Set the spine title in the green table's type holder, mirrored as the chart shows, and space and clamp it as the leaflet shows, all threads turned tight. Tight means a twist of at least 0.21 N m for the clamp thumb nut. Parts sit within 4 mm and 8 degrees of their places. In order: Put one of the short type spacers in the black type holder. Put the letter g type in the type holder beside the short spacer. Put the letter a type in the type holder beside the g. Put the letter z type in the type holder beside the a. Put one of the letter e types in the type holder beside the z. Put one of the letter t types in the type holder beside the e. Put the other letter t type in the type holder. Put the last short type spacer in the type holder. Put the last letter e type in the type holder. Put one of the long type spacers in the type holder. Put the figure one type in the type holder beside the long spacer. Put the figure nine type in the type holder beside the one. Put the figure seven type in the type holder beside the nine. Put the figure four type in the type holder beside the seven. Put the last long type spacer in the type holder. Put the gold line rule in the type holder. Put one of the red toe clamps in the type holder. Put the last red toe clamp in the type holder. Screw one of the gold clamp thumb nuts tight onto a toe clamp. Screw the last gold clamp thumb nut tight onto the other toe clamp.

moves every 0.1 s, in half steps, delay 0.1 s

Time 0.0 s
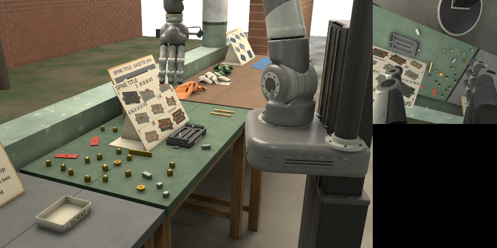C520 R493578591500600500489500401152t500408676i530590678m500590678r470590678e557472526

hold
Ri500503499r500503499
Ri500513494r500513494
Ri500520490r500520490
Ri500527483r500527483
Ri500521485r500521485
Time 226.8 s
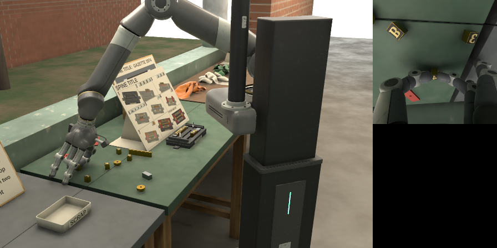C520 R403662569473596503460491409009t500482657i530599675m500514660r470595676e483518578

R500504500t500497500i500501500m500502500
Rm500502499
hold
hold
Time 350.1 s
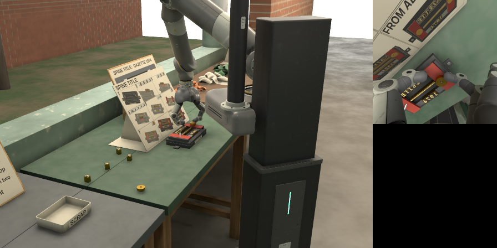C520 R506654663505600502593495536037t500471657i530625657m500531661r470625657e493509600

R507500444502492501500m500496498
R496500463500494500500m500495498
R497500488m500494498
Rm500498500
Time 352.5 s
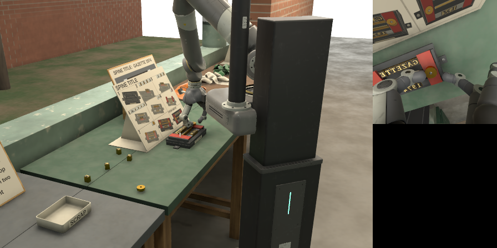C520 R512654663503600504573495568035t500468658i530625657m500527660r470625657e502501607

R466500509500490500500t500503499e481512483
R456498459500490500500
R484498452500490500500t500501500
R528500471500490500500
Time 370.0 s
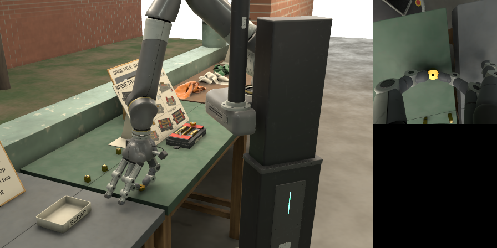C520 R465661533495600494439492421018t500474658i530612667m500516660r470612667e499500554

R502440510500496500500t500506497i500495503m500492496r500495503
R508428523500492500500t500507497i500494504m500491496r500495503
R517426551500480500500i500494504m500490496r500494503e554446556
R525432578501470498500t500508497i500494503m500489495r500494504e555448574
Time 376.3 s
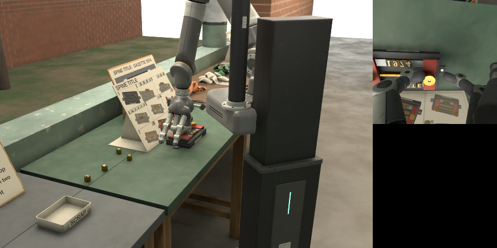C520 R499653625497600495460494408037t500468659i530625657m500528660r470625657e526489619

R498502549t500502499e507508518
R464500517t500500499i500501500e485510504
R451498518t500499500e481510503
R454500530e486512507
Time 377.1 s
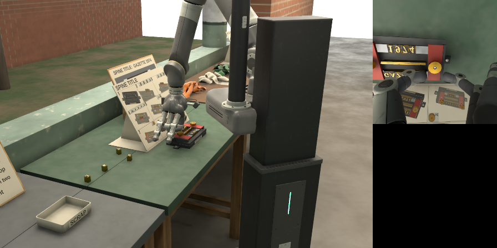C520 R490654629498600495460494409033t500471658i530625657m500527660r470625657e523492620

R554502480
R549500467
R538500503t500503499
R528502551t500504499
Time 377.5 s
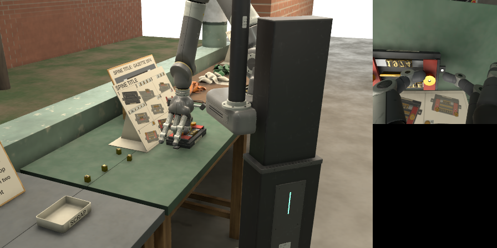C520 R499654625497600495460494408036t500468659i530625657m500527660r470625657e525489618

R499502548t500502499
R464500517
R449498517t500499500
R454500530t500499500
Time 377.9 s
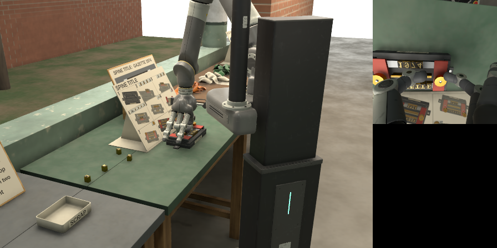C520 R499654631497600495460494408036t500471658i530625657m500530661r470625657e528491623

R463500495m500496499
R470500448
R503498453m500499500
R538500484
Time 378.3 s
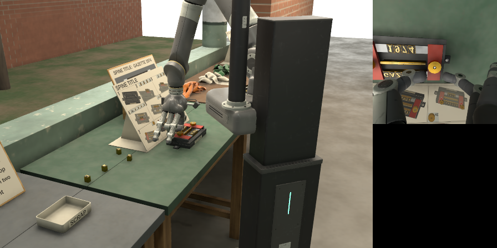C520 R490654629498600495460494409034t500470657i530625657m500527660r470625657e523492620

R554502480m500501500
R549500467t500503500
R538500503t500504500
R528500551t500504499
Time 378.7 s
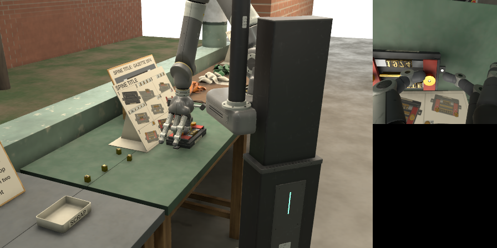C520 R499654625497600495460494408037t500468658i530625657m500527660r470625657e526490619

R499500548t500501500
R464500517
R449500517
R454500530m500496499e482512501
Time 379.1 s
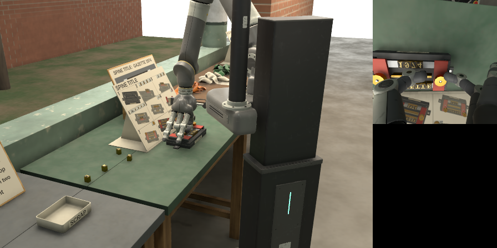C520 R499654631497600495460494408037t500471658i530625657m500531661r470625657e528491623

R463500495
R470498448m500496499
R501498452m500499500
R538500484
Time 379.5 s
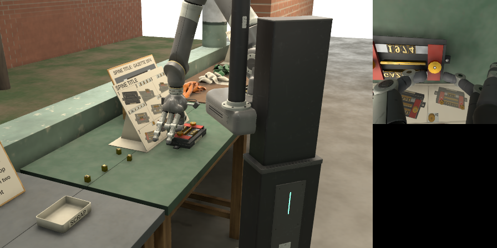C520 R490654629498600495460494409033t500471658i530625657m500527660r470625657e523492620

R554502480t500501499m500501500
R549500467
R538500503t500503499
R529500549t500504499
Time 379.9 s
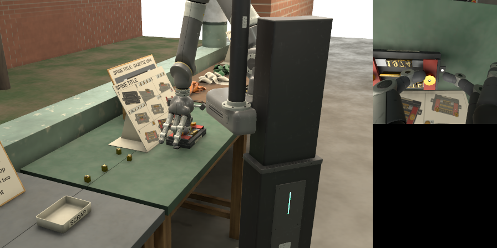C520 R499654625497600495460494408036t500468659i530625657m500527660r470625657e526490618

R497500547t500502500
R464500517t500501500
R451500518t500499500
R454500530m500496499
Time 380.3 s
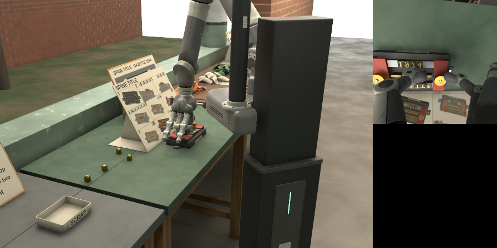C520 R499654631497600495460494408036t500471658i530625657m500531661r470625657e528491623

R463500495500498500500
R471500446500494500500m500496499
R502500451500492500500m500499500
R538500484500492500500
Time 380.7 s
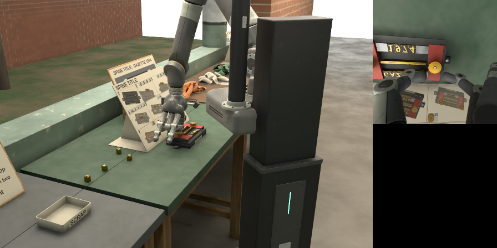C520 R490654629498600495462494408034t500470658i530625657m500527660r470625657e524492620

R557500483498494499500m500501500
R552500470500494500500t500503499
R536500507500492500500t500504499
R524500556500492500500t500504499
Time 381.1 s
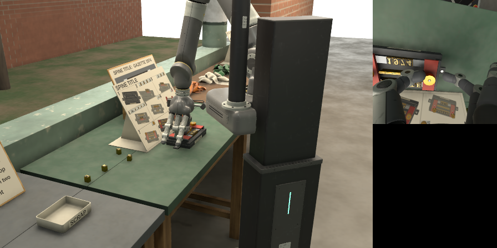C520 R499654625498600495468494406037t500468659i530625657m500527660r470625657e526490619

R495500548500494500500
R462500512500492500500t500501500
R445500511502492501500t500499500m500499500
R451500522501494498500t500499500m500497500e478512501
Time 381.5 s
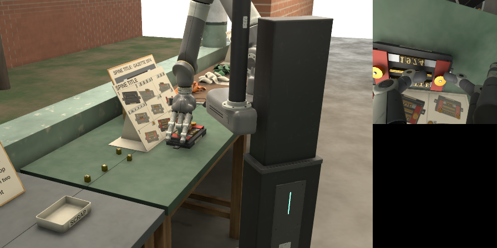C520 R499654631498600494474494404036t500471658i530625657m500530660r470625657e529491624

R466500488500494500500e473504482
R480500441500492500500m500496499
R509500454500492500500m500499499
R541500491500492500500
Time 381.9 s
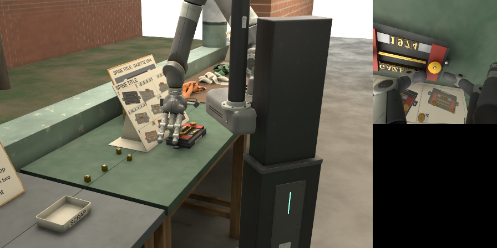C520 R490654628499600494479494402034t500470658i530625657m500527660r470625657e524492621

R560500493500492500500t500501500
R557500479500494500500
R533500514500494500500t500503499
R512500558500492500500t500504499
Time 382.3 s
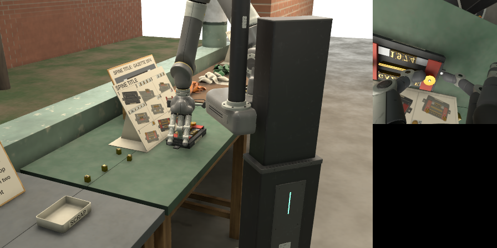C520 R500654625499600495486495401036t500468659i530625657m500527660r470625657e527490620

R485500546498492499500t500502500
R463500506498494499500t500501500
R445500502502492501500t500499500m500499500
R447502521502494501500
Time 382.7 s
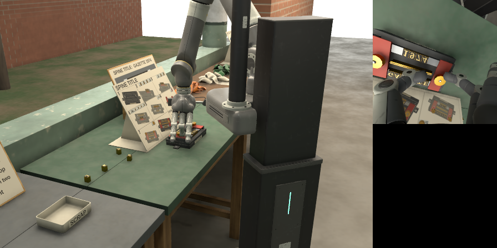C520 R498654632500600494491494401036t500471658i530625657m500530660r470625657e530492625

R470500520500496500500m500496500
R492498508
Rm500497500
Rm500499500
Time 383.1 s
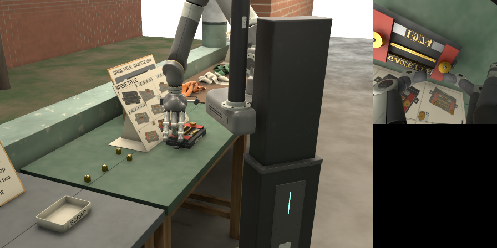C520 R491654635500600494495494400034t500470658i530625657m500527660r470625657e527493626

R500500496
R497500462500498500500
R499500432500494500500m500501500
R518500458502492501500
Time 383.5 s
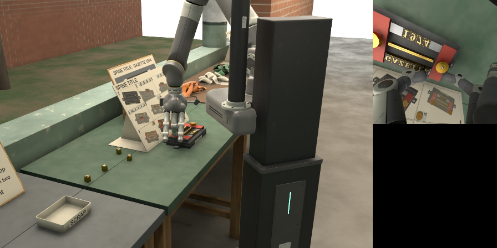C520 R491654631500600494496494400033t500470658i530625657m500526660r470625657e526493624

R542500499500492500500
R558500503498492499500t500501500
R560502491498494499500
R533500521500494500500t500504499
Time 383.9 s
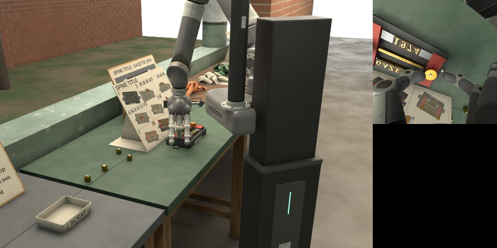C520 R497654627500600495502495400037t500467659i530625657m500527660r470625657e528491622

R503500560500492500500t500504499
R477502543500492500500t500502500e503510519
R461500499500492500500t500500499e476508494
R447498492502492501500t500499500e473508493
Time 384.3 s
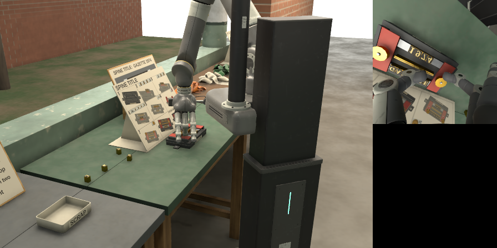C520 R500654634500600494508494401034t500471658i530625657m500528660r470625657e531492627

R444500504500494500500m500497499e477512497
R471502477500494500500e478502484
R502500440500492500500m500496499e481490468
R526498459502492501500m500499500e499488482
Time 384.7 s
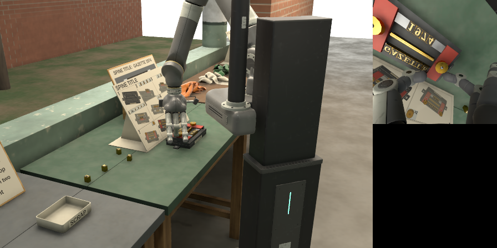C520 R491654631501600494514494401034t500470658i530625657m500528660r470625657e526493624

R541498507500492500500e519492506
R557502514498494499500m500501500e526492511
R558502501498494499500t500503499
R526500524500494500500
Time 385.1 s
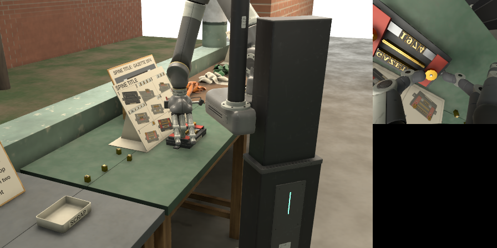C520 R498654628501600495520495402036t500468659i530625657m500527660r470625657e528491623

R490500559500492500500t500504499
R472500536500492500500t500501500
R463500490500494500500
R449498482502492501500m500499500
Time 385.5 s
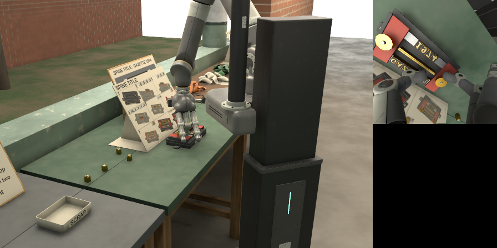C520 R499654634501600494526494404034t500471658i530625657m500528660r470625657e532492628

R446500494502492501500
R476502470500494500500m500496499
R513500440500494500500m500496499
R532498466500492500500m500499500
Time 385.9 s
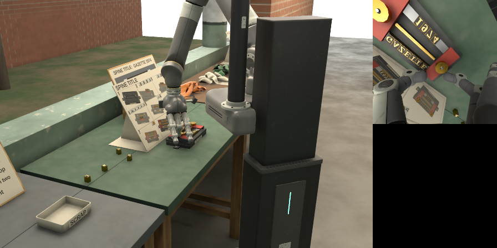C520 R491654629502600495531494405034t500471658i530625657m500528660r470625657e527493626

R535498515500492500500
R525502533496496498500t500502499i500499501m500497499r500499501
R513502521494500498500t500505498i500496504m500493497r500496503
R501500507t500507497i500492507m500490496r500492507
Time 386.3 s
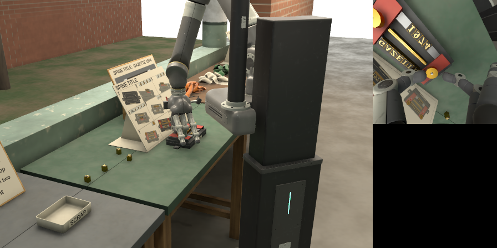C520 R496654628502600494537494407033t500470658i530625657m500526660r470624657e529492626

R498500504498500499500t500506498i500491507m500492497r500493506
R499500502t500499501i500504496m500505503r500504496
Rm500507504
R500500500500496500500t500497501i500507494m500508503r500505496
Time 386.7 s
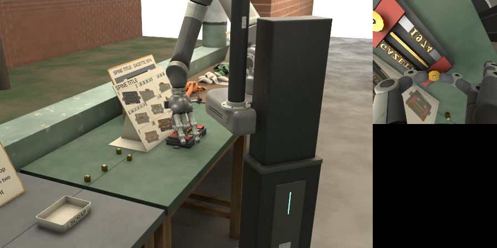C520 R496654629503600492537492407023t500474657i530617663m500520658r470619662e531493628

R500500500500472500500m500503501r500503497
R500500500500452500500t500506500m500495500r500505496e499502502
R502500501500464500500
Rt500502500m500494499
